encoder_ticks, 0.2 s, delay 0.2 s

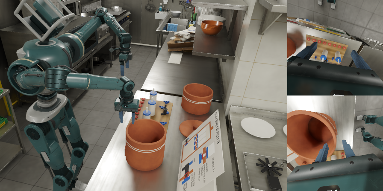R joints 114 32 -125 88 -67 68 132, 521 -178 218, 3 4 -100, -100 -6 -3, 46. L joints -37 131 41 116 117 -74 48, 396 250 292, 0 0 -100, 0 100 0, 110. Torso joints 490. Base. Camera 741 -1080 919, -14 85 -51, 98 18 4
3351,2412,628,3051,1283,2822,3555,46,1628,3536,2514,3370,3385,1209,2600,110,490,0,0,2048

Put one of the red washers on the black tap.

3344,2392,624,3012,1300,2856,3592,46,1627,3536,2514,3371,3384,1211,2600,110,491,0,0,2048
